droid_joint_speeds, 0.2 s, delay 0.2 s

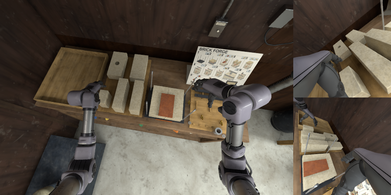R joints 9 20 132 37 -100 -7, 450 -270 361, 0 0 -100, 86 50 0, 96, tips 15 -12 123, 26 102 126, 5 107 125, -16 106 122, -40 102 103. L joints 10 7 92 13 -65 -9, 540 297 171, 0 0 -100, -99 15 0, 96, tips 15 20 119, 26 -110 123, 5 -114 121, -17 -114 118, -41 -109 98. Torso joints 786. Base. Head 0 68. Camera 216 0 934, 37 0 -93, 0 -100 0

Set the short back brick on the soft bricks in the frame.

[0.00, 0.00, 0.00, 0.00, 0.00, 0.00, 0.00, 0.000, 0.000, 0.000, 0.000, 0.000, 0.000, 0.000, 0.000, 0.000, 0.000, 0.000, 0.000, 0.000, 0.000, 0.000, 0.01, -0.04, -0.34, -0.01, 0.32, -0.08, 0.00, 0.000, -0.010, 0.005, -0.001, 0.020, 0.006, 0.000, 0.008, 0.003, -0.001, 0.011, 0.004, 0.005, 0.015, 0.009, 0.000, 0.000, 0.000, 0.00, 0.00, 0.00]
